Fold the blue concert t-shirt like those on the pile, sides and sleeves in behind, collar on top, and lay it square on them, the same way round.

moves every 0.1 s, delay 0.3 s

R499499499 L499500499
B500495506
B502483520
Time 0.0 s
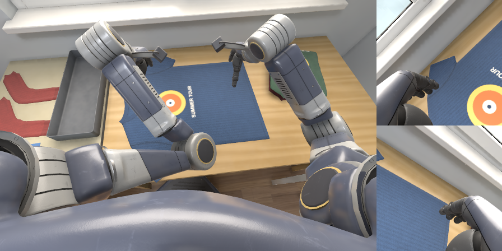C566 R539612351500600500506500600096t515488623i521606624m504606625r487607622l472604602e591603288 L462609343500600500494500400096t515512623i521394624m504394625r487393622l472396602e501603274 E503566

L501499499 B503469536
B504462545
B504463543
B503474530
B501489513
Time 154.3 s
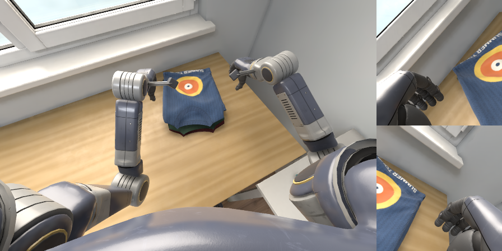C562 R547624363498599514479486597052t515513625i521580626m504580625r487581622l473583610e597611275 L464623350499599514507514401052t514487624i521420625m504420625r487419622l472418609e454631263 E495562

R510494480494500499500 L496495477495500500500
R508495483496500499500 L497496481495499500500
R504497490498500499500 L498498489
hold
hold
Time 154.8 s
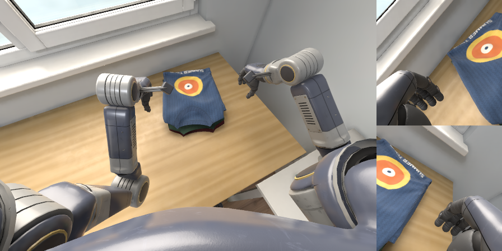C562 R554620350499600502478498598052t515513625i521580626m504580625r487581622l473583610e601609270 L462620335500600503508503400052t514487624i521420625m504420625r487419622l472418609e454631262 E495562

hold
hold
hold
R493504496499500500500e500499501 L505504500499501500500
R486510495498500499500 L510510502
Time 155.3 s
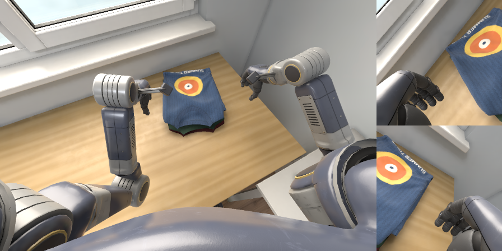C562 R555619347500600500478500598052t515513625i521580626m504580625r487581622l473583610e602609269 L462620332500600500509500400052t514487624i521420625m504420625r487419622l472418609e454631262 E495562

R482514494498500499500 L514514502498500499500
R480516494498500499500 L516516502497500499500
R480518493497500499500 L516519503497501500500
R480521493497499499500 L516521503497501500500
R480523494497499499500 L516523503497501499500
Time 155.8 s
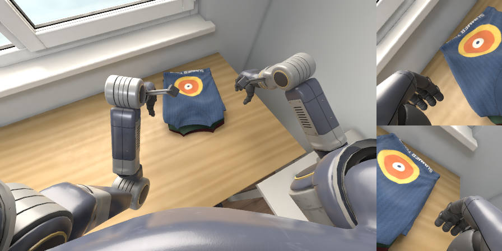C562 R549625346501600497478503598052t515513625i521580626m504580625r487581622l473583610e600610270 L467624333500600497508497400052t514487624i521420625m504420625r487419622l472418609e454631261 E495562

R481524494497500500500 L515525502497501499500
R483525495497500500500e492507500 L514526502497500500500
R485526495497500499500e493505500 L512526502497500500500
R488526496497500499500 L510526502497501499500
R489525497497499499500 L508525501497501499500
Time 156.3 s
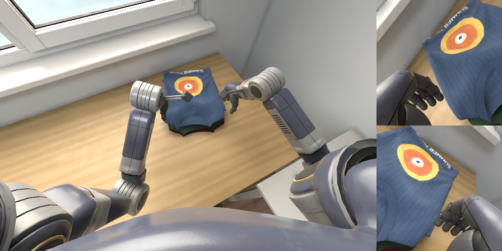C562 R539637342502600491477509597052t515513625i521580626m504580625r487581622l473583610e595615270 L476637335500600491506491401052t514487624i521420625m504420625r487419622l472418609e454632258 E495562

R492524497497499499500 L505524500498500500500
R494523498498500500500 L504522500498500500500
R496520499498500500500 L503520500498501499500
R497516499498500499500 L502517500498501499500
R498511499 L500511500499500500500
